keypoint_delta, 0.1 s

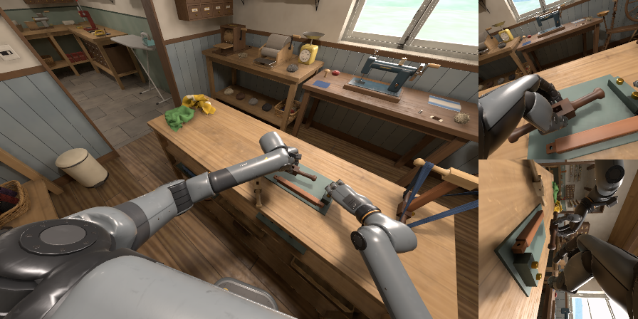R 378 535 325, 39 59 71, -74 -26 62, 17, tips 17 23 124, 26 69 125, 6 43 75, -13 40 66. L 236 548 450, 28 94 -19, -54 0 -84, 26, tips 17 -25 123, 25 -67 125, 6 -67 124, -14 -66 121. Camera 631, 0 74 67, 100 0 0

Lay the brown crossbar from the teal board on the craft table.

R496506501494498505506502495t500501500i500497500m500501500r500500501 L477500502519500519495500499t503466487i498520493m500510496r500505498
